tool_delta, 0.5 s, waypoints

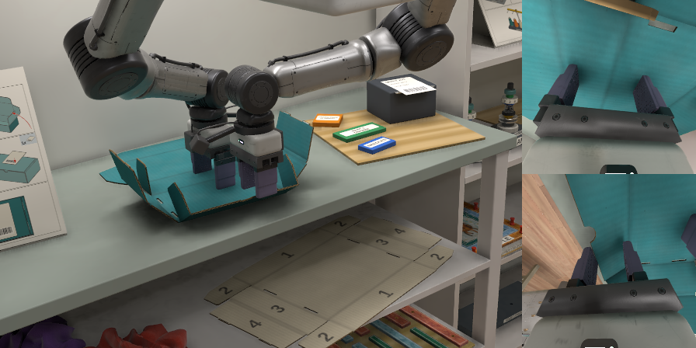R -34 555 1274, 1 100 -2, -51 2 86, 42. L -124 588 1417, 0 100 0, 52 0 -86, 86. Base. Camera 603, -2 39 92, 100 5 0

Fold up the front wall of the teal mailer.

R499513477492500499498 L499502509502500499501 B500500500
